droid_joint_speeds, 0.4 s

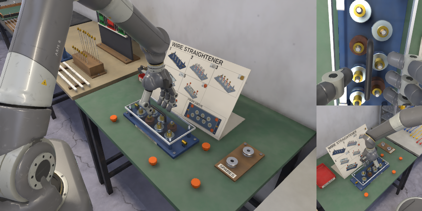R joints -46 37 -17 100 0 53 -2, 530 301 112, -1 -1 -100, 98 18 -1, 48, tips 0 -37 176, 30 34 178, 0 35 178, -30 34 178. Torso joints 767. Base. Camera 161 -420 725, 37 71 -60, 88 -48 -4

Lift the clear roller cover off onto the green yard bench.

[-0.03, 0.02, -0.04, 0.00, 0.06, -0.02, -0.03, 0.69, 0.000, 0.005, 0.000, 0.000, -0.005, 0.000, 0.000, -0.005, 0.000, 0.000, -0.004, 0.001, 0.000, 0.000, 0.000, 0.000]
